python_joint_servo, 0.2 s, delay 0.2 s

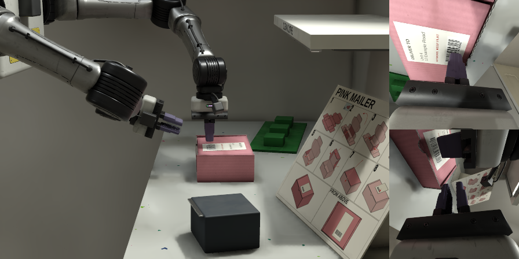R joints 67 9 -111 112 -9 -98 16, 455 63 141, 93 12 -34, 33 4 94, 12. L joints 90 26 -119 92 89 -62 -17, 533 128 101, 0 0 -100, -99 -13 0, 0. Torso joints 484. Base. Camera 692 -1550 502, -11 97 -22, 99 12 0
right.servo_j([1.163, 0.153, -1.934, 1.949, -0.155, -1.713, 0.278])
right.gripper.move(0.012)
left.servo_j([1.576, 0.459, -2.069, 1.607, 1.552, -1.075, -0.290])
left.gripper.move(0.000)
torso.move(0.484)
base.move(0.000, 0.000, 0.000)

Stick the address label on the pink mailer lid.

right.servo_j([1.231, 0.290, -1.934, 2.093, -0.136, -1.702, 0.272])
right.gripper.move(0.060)
left.servo_j([1.714, 0.621, -2.063, 1.741, 1.621, -1.153, -0.362])
left.gripper.move(0.044)
torso.move(0.486)
